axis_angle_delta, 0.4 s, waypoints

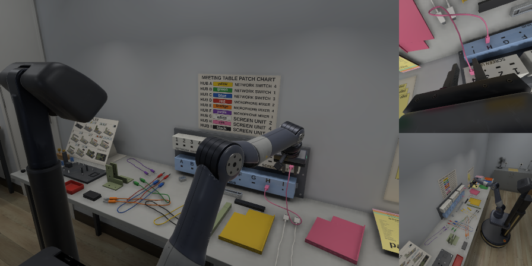R 659 -192 216, 54 0 -84, 1 100 0, 34. Base. Camera -268 -271 640, 85 45 -29, 46 -89 -1

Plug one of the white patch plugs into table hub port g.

position: -8.1 -0.6 -4.5; rotation: -0.02 -0.03 1.00 0.5
base: 0.0 0.0 0.0
